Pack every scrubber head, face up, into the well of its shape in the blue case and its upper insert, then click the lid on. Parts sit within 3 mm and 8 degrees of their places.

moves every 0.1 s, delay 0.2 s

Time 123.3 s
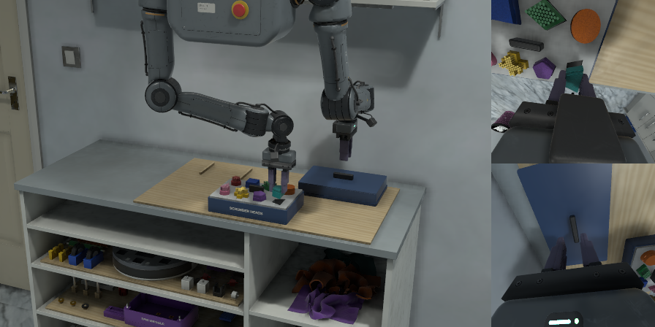C520 R585699812500600500462500407030e566628731 L525707757500600500592500462029e438630760

L500501500
hold
hold
hold
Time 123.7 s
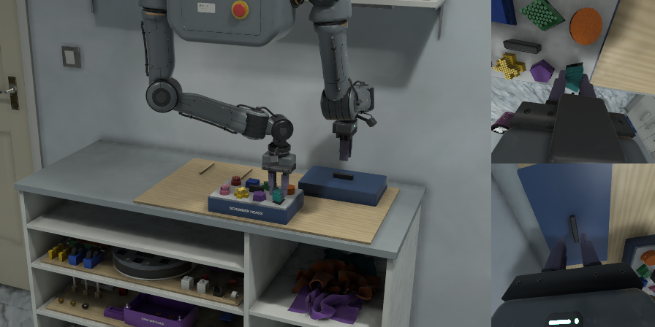C520 R585699812500600500462500407030e566628731 L525709757500600500592500461029e439630759

hold
hold
R498509499 L500502501500499500500
R497518498 L500504501
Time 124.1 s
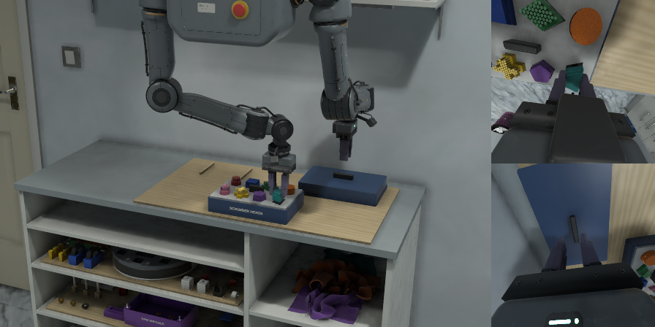C520 R585699812500600500462500407030e566628731 L525709757500600500592500461029e439630759

R498523498 L500504500
R499525499 L501503500
R500523500
R500519500 L500501500
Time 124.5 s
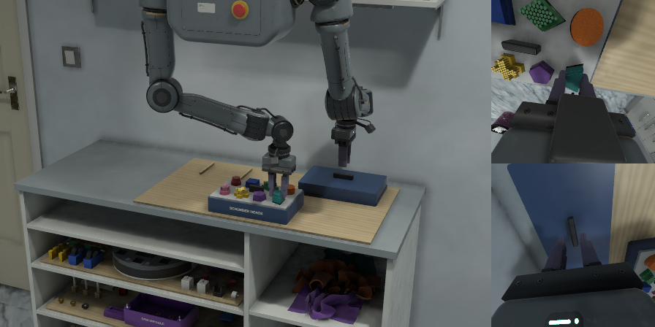C520 R584705812500600500462500408030e569627730 L525711757500600500593500462029e439630759

R500515500 L500502500
R500511499500500500470 L500503500
R500506500 L500504500
R500503501 L500504500
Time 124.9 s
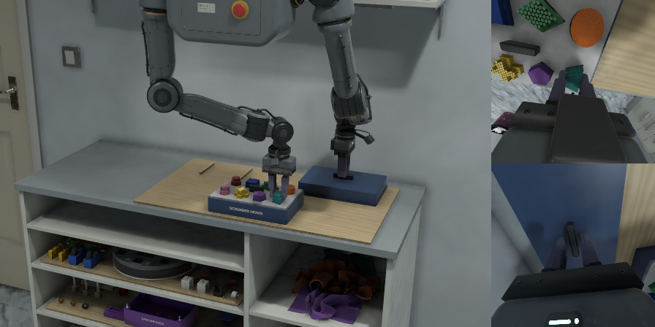C520 R584714812500600500462500408030e573626732 L525712757500600500593500462029e440630758

L500503500
L500503500
hold
hold
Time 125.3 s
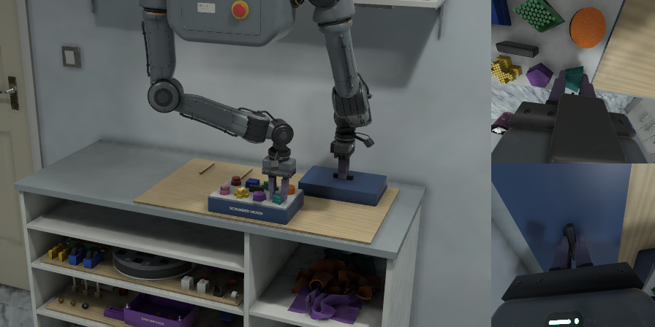C520 R584716812500600500462500408014e573626733 L526713757500600500593500462029e440630758

L500501500500500500510
L500501500500500500504
hold
hold
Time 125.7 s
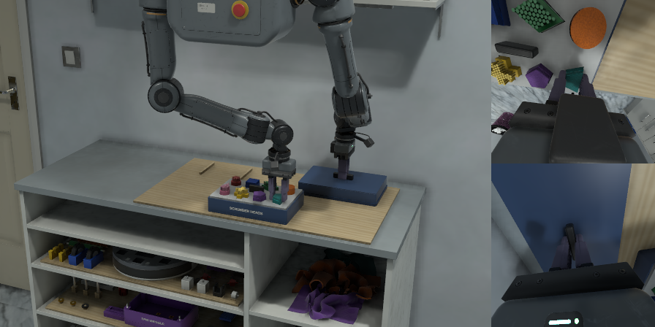C520 R584716812500600500462500407014e573626733 L526713757500600500593500462029e440629758

hold
R500500500
R500498500 L500498500
R500489500 L500488500
